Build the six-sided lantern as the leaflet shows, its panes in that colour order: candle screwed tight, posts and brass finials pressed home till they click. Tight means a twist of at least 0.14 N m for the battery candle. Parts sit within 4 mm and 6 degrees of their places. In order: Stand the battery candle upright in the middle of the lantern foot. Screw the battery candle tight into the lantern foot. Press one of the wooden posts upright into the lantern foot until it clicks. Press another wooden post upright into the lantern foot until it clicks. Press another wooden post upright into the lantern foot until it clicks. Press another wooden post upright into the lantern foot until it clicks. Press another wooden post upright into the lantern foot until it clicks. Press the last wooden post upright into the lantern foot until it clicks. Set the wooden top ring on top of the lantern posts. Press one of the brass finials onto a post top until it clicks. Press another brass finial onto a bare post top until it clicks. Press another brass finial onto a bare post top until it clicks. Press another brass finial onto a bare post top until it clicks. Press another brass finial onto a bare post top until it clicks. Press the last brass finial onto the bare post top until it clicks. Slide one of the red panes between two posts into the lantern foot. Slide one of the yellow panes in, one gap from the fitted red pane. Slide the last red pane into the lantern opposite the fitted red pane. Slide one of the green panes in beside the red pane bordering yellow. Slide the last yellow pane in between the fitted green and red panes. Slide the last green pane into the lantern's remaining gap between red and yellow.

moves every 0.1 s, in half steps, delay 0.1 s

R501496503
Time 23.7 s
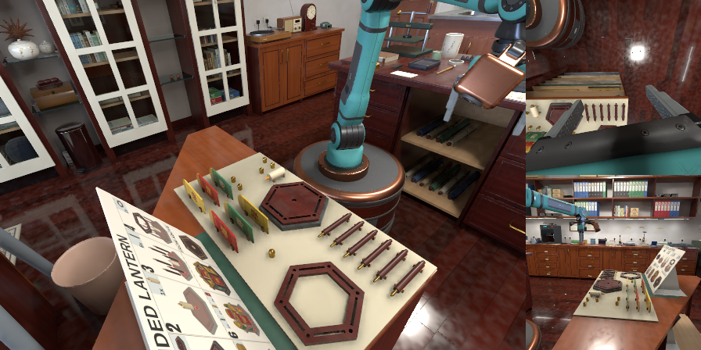C536 R613568382500600500576500435110

R487494509
R468488517500500500460
R437490531500502500460
R407498545501504498460
R386508555502506497472
R374520562502506497500
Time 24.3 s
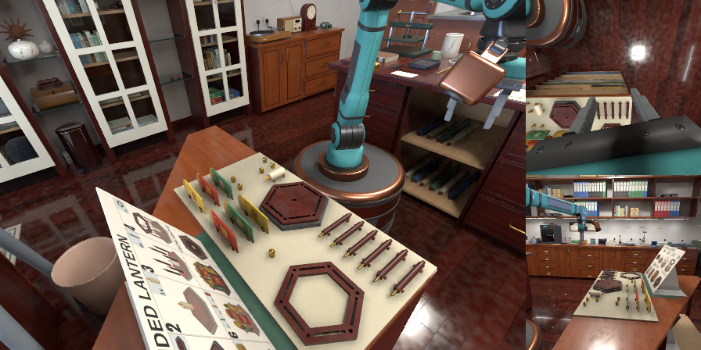C536 R606567386500600500576500435050

R372524562504506498500
R371528564503506499500
R372530562504508498500
R373532563504508498500
R373534563504508498500
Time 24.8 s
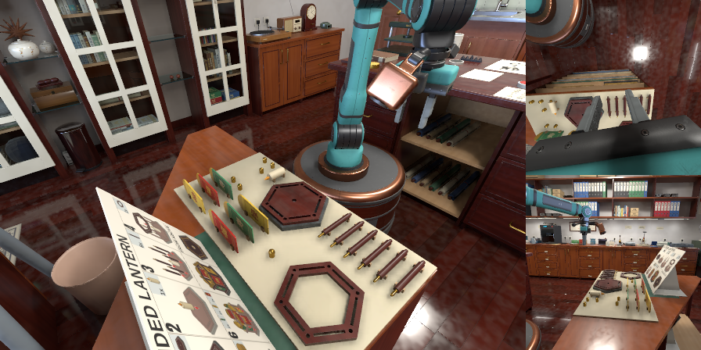C536 R583571396503600502573499432042

R373538563503506499500
R374540562503506499500
R374544562503506499500
R375546560504508498500
R375548560504508498500
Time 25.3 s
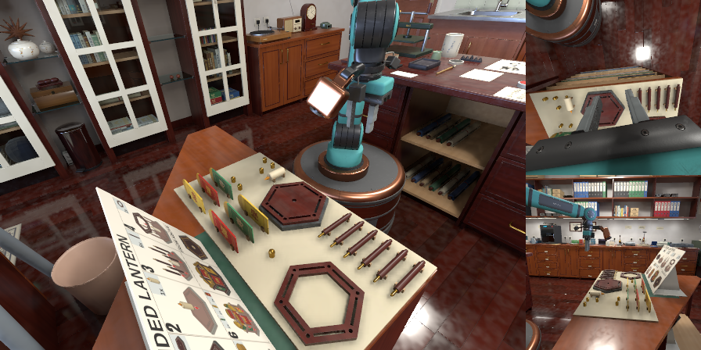C536 R556580409505600504569499428042

R375550560504508498500
R378554559504506498500
R379558558504506498500
R382564557504506498500
R385570557503508499500
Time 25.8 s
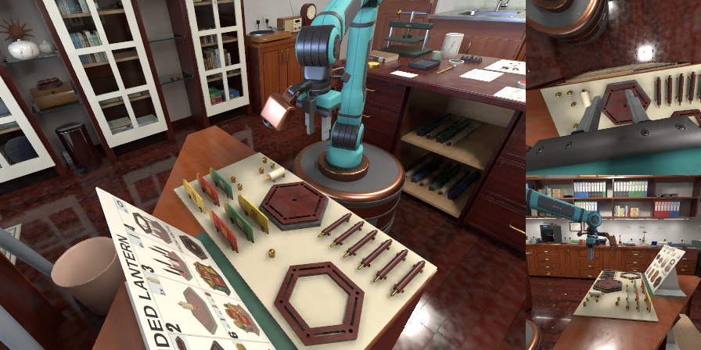C536 R533590420508599506566499425042

R389576554503508499500
R397586553503508499500
R406596546504506498500
R427600539
R449598527503504499500
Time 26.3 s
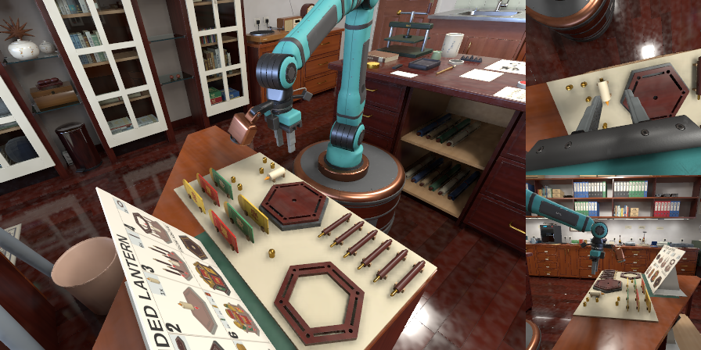C536 R511605430511599507562499421042

R472582518502502501500
R487560509
R497538505
hold
hold
